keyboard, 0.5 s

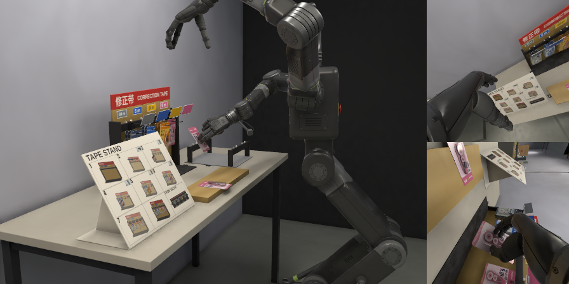R -47 375 1971, -73 61 30, -43 -8 -90, 27, tips 15 26 124, 24 68 125, 6 66 125, -10 43 56, -22 41 51. L -74 -25 1453, 0 100 0, 97 0 -26, 96, tips 15 12 123, 21 -106 124, 4 -106 125, -13 -107 122, -28 -104 102. Base. Camera 542, 0 19 98, 100 1 0

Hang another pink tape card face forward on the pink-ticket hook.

R> a37 r12 w76 i7 e1 j19 x15 L> d1
